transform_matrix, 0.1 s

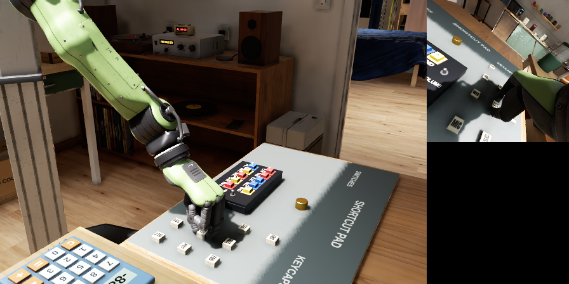R 158 -620 24, -4 -2 -100, 49 -87 0, 6, tips 15 31 124, 16 60 126, 6 43 72, -10 40 64. Base. Camera -91 -1170 445, 41 83 -37, 90 -44 0
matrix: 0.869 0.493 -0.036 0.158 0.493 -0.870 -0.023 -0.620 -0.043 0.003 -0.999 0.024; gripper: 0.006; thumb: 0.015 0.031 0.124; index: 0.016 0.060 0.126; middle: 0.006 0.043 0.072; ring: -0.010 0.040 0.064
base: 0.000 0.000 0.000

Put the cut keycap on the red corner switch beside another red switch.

matrix: 0.869 0.493 -0.047 0.157 0.492 -0.870 -0.027 -0.619 -0.054 0.000 -0.999 0.033; gripper: 0.000; thumb: 0.015 0.038 0.122; index: 0.017 0.051 0.124; middle: 0.006 0.043 0.069; ring: -0.010 0.040 0.061
